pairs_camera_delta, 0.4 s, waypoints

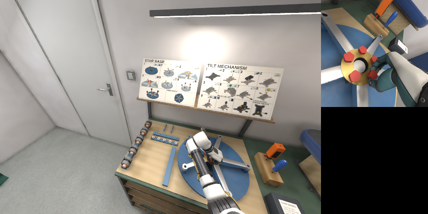R 333 342 732, -1 81 59, 98 13 -18, 20, tips 15 29 124, 24 64 125, 6 65 125, -10 43 56, -22 42 51. Base. Head -13 35. Camera 817, 0 -82 -58

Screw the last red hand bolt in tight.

position x=+0 y=+1 z=+0 rotation rx=-0.4 ry=-16.7 rz=-11.9 grip=+8 thumb thumb_x=+0 thumb_y=-3 thumb_z=+0 index index_x=+0 index_y=+4 index_z=+0 middle middle_x=+0 middle_y=+4 middle_z=+0 ring ring_x=+0 ring_y=+0 ring_z=+0 little little_x=+1 little_y=-1 little_z=+1 | base forward=+0 left=+0 turn_left=+0.0
